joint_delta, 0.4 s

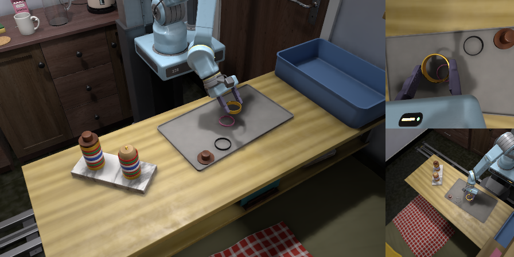R joints -5 39 -23 123 111 39 31, 588 -70 98, 61 15 -77, 24 -97 0, 54. Torso joints 542. Base. Camera 1245 -585 775, -64 37 -68, 51 86 -2

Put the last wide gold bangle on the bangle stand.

R584496479454434477597495 B500500500
